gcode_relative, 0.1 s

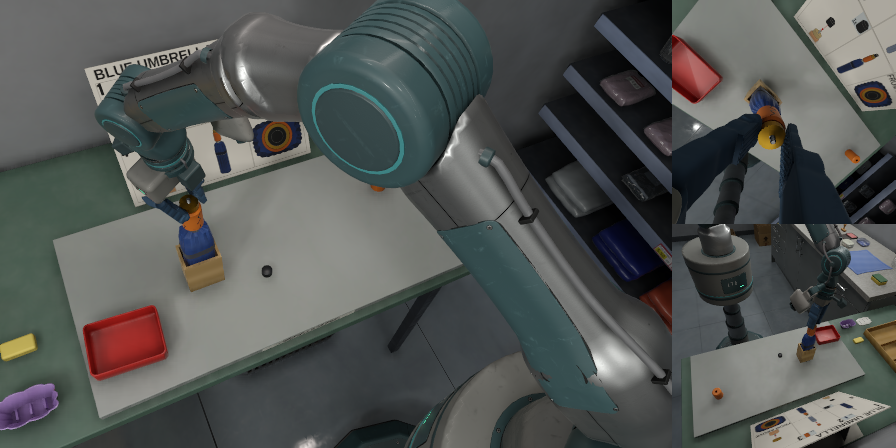R 664 80 284, 3 -20 -98, 18 -96 21, 27. Base. Camera 219 310 1015, 30 -43 -85, -69 -71 12

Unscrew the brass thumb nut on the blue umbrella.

G91 G1 X0.0 Y0.5 Z0.0 A0.0 B0.0 C0.0 S41.2
